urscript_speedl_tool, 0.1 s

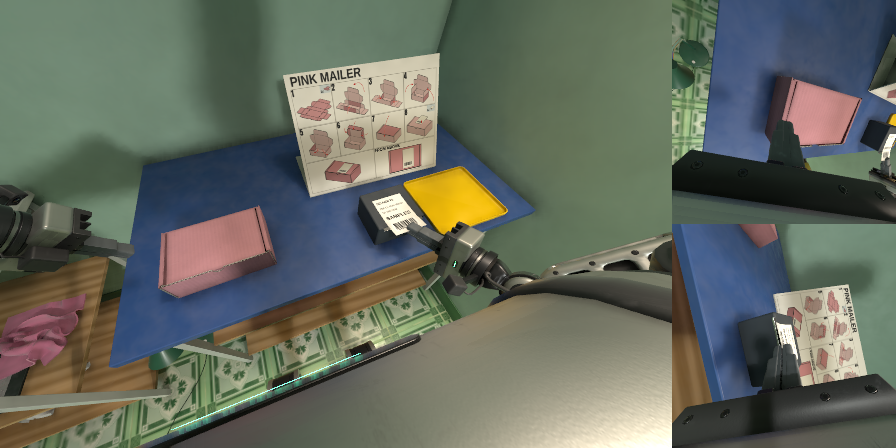R 168 405 268, -64 24 73, -9 -97 24, 0. L -392 368 197, 34 90 28, 84 -43 34, 0. Base. Head -19 55. Camera 1273, 0 82 57, 100 0 0

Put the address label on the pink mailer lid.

speedl(in_tool([0.047, 0.097, -0.065, 0.00, 0.00, 0.00]), a=5) # right
rq_move(255) # right
speedl(in_tool([0.000, 0.000, 0.000, 0.00, 0.00, 0.00]), a=5) # left
rq_move(255) # left
set_base([0.000, 0.000, 0.00])
set_head([0.00, 0.00])
